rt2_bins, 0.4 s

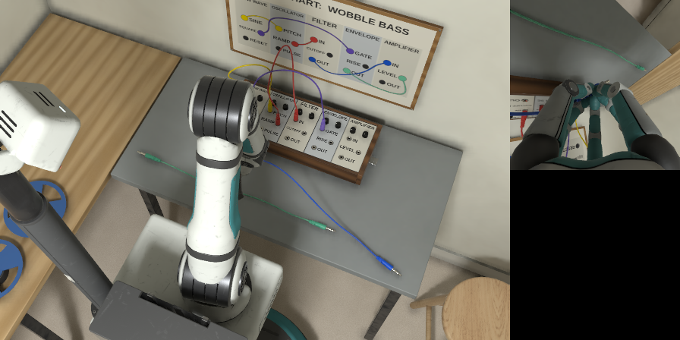R 440 170 942, 23 41 -88, 38 80 47, 4, tips 0 -13 147, 6 -4 144, 6 7 145, -5 6 144, -16 2 148. Base. Camera -238 -257 2347, 43 22 -88, 41 -91 -3

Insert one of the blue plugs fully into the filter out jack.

0 178 99 140 52 96 159 247 128 130 126 125 129 125 126 125 125 130 125 124 132 129 124 128 128 128
